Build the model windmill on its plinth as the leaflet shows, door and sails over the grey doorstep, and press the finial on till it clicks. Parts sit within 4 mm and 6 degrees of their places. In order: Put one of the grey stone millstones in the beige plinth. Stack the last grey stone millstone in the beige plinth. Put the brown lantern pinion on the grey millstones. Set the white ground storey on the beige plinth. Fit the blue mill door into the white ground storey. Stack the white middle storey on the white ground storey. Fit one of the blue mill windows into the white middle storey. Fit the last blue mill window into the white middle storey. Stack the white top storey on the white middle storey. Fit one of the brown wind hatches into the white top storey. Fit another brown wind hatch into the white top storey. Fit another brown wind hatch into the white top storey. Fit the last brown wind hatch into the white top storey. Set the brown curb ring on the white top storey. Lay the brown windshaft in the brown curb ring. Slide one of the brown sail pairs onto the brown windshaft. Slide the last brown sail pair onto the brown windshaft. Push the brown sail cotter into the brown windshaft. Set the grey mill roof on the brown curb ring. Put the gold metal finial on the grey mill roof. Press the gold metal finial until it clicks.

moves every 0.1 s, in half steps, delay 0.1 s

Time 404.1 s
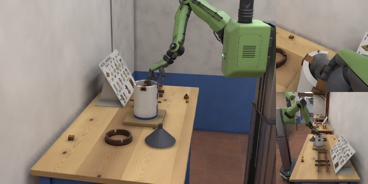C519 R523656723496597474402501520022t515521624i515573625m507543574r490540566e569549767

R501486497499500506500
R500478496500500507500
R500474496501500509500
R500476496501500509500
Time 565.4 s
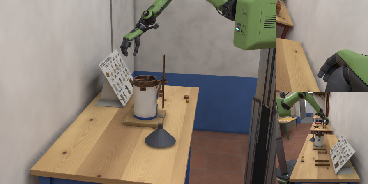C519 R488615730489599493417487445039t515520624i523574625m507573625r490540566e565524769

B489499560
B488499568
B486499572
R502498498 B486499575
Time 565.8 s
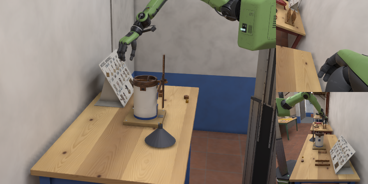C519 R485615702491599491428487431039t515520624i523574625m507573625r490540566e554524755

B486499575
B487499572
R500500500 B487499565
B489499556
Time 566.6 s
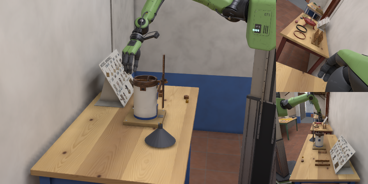C519 R492615651494599489455487411039t515520624i523574625m507573625r490540566e539523722

R497500503
hold
R502500501
hold
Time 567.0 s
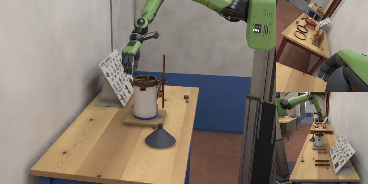C519 R492615651494599489456487411039t515520624i523574625m507573625r490540566e539524721

hold
hold
hold
R500506500e500506500
R500516500e500518500
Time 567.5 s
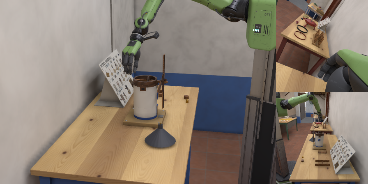C519 R492615651494599489455487411039t515520624i523574625m507573625r490540566e539524721

R500530500e500530500
R501540498e500538500
R501548498e499544498
R501556498e497546495
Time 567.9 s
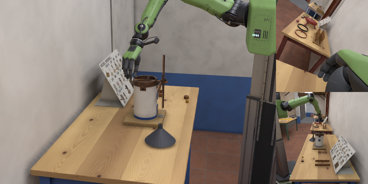C519 R492622651494599489455487411039t515520624i523574625m507573625r490540566e539529721

R500556500e499546496
R499548498e500544500
R499546498e500544500
R499546498e500544500
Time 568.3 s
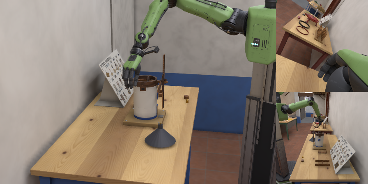C519 R492633651494599490455488412039t515520624i523574625m507573625r490540566e539540721

R499550498e500544500
R499548498e500544500
R499548498e500544500
R499546498e500544500
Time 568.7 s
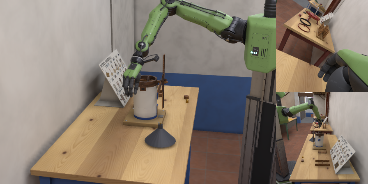C519 R492644651494599490455488411039t515520624i523574625m507573625r490540566e539550721

R499546498e500544500
R499546498e500544500
R499546498e500544500
R499542498e500544500
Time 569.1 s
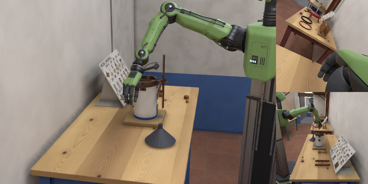C519 R492653651494599490455488411039t515520624i523574625m507573625r490540566e539560721

R499534498e501542502
R499520498e501528502
hold
R502500501
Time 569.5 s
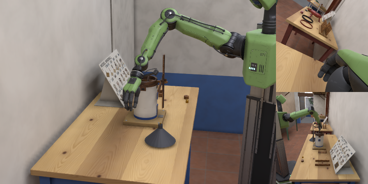C519 R492659651494599489455487411039t515520624i523574625m507573625r490540566e539568721

hold
hold
hold
R516512496500506500500
R534526491500512500500
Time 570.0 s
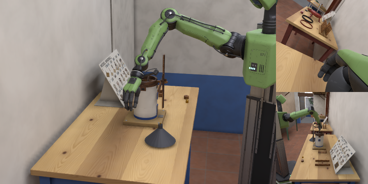C519 R492659651494599489455487411039t515520624i523574625m507573625r490540566e539568721

R550540493499518502500
R561546498499522504500
R571546505498524506500
R577538513500524506500
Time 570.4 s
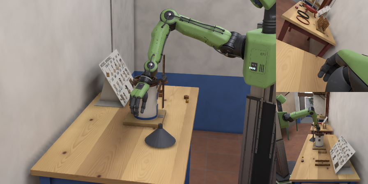C519 R501667650491599489445486418039t515520624i523574625m507573625r490540566e538570722

R582530519501526504500
R585520522501526504500
R580516525503524503500
R569514528504522501500
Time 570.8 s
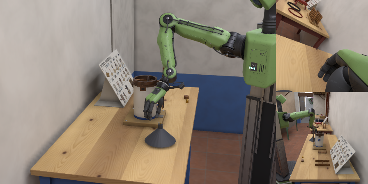C519 R519674654486599491431484430039t515520624i523574625m507573625r490540566e538575725

R547512524504516499500
R527512516504512499500
R512508508504506499500
hold
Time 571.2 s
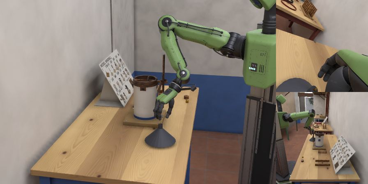C519 R529676659485599496422485439039t515520624i523574625m507573625r490540566e536577722

R500502500
hold
hold
hold
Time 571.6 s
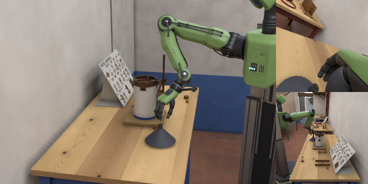C519 R530677660485599497422486439039t515520624i523574625m507573625r490540566e536576720

hold
hold
R498500499
hold
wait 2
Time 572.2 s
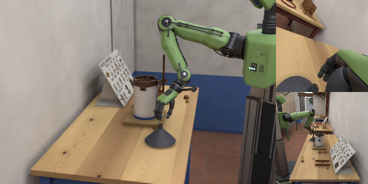C519 R530677660485599497422486439039t515520624i523574625m507573625r490540566e536576720

R495506496501500496500
R487514494502498494500
R481524493501496490500
R479530492502496486500
